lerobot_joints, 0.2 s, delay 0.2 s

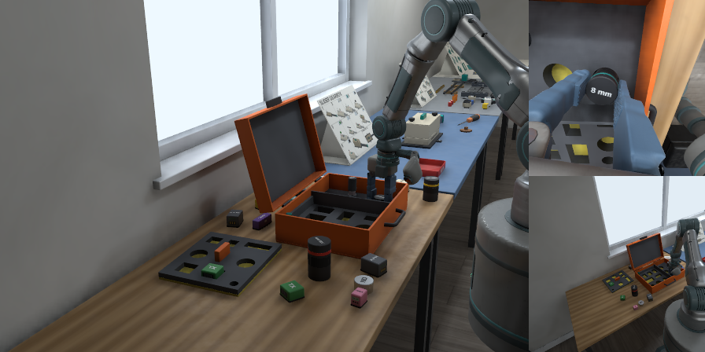R joints 27 49 103 -2 28 -109, 518 -254 55, 0 -1 -100, -99 11 0, 42. Torso joints 251. Base. Camera -122 1194 685, 58 -75 -32, -80 -60 -3
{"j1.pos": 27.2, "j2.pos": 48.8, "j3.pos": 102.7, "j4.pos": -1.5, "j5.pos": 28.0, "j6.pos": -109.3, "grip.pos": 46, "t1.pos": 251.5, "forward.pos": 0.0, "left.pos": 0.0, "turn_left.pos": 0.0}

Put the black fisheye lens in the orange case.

{"j1.pos": 27.1, "j2.pos": 48.8, "j3.pos": 102.7, "j4.pos": -1.5, "j5.pos": 28.0, "j6.pos": -109.2, "grip.pos": 59, "t1.pos": 251.4, "forward.pos": 0.0, "left.pos": 0.0, "turn_left.pos": 0.0}
